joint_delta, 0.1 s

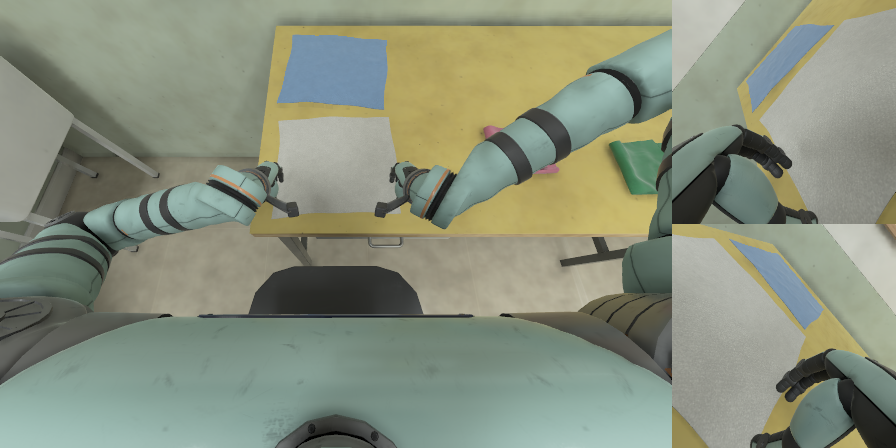R joints 99 53 -117 143 56 -95 158, 365 -137 859, 2 0 -100, 100 0 2, 44, tips 13 11 104, 18 68 105, 4 68 105. L joints 37 46 -53 142 60 -127 121, 366 135 858, 2 0 -100, -100 0 -2, 45, tips 12 -10 105, 18 -68 105, 3 -68 105. Torso joints 229. Base. Head 0 63. Camera 125 1 1325, 32 0 -95, 0 -100 0

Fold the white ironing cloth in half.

R494498499497495499501501t500500500i500501500m500501500 L497500496499491506497499t500500500i499500500m500499500 E500499
